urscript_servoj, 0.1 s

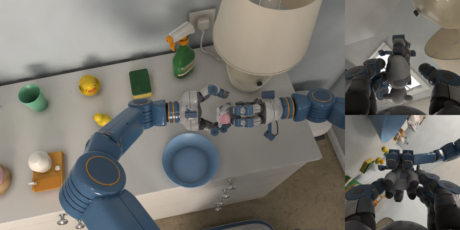R joints 57 89 63 100 -2 34 -149, 491 0 154, 14 99 -2, -62 10 77, 51, tips 0 -37 116, 16 36 117, -15 36 118. L joints 31 71 27 78 37 72 97, 506 37 153, -15 -99 -3, 76 -13 63, 58, tips 0 41 116, 15 -40 118, -15 -40 117. Torso joints 219. Camera 173 194 898, 42 -3 -91, -19 -98 -6
servoj([0.9946, 1.5505, 1.1000, 1.7535, -0.0396, 0.6000, -2.6087]) # right
rq_move(142) # right
set_thumb([0.000, -0.037, 0.116]) # right
set_index([0.016, 0.036, 0.117]) # right
set_middle([-0.015, 0.036, 0.118]) # right
servoj([0.5415, 1.2362, 0.4662, 1.3665, 0.6431, 1.2636, 1.6902]) # left
rq_move(125) # left
set_thumb([0.000, 0.041, 0.116]) # left
set_index([0.015, -0.040, 0.118]) # left
set_middle([-0.015, -0.040, 0.117]) # left
set_torso([0.219])

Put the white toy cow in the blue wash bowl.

servoj([0.9467, 1.4669, 1.0634, 1.8080, -0.0576, 0.5293, -2.5652]) # right
rq_move(175) # right
set_thumb([0.000, -0.034, 0.115]) # right
set_index([0.015, 0.033, 0.117]) # right
set_middle([-0.015, 0.034, 0.117]) # right
servoj([0.5811, 1.2368, 0.4695, 1.3058, 0.6061, 1.3379, 1.7184]) # left
rq_move(49) # left
set_thumb([0.000, 0.060, 0.116]) # left
set_index([0.015, -0.059, 0.118]) # left
set_middle([-0.015, -0.060, 0.117]) # left
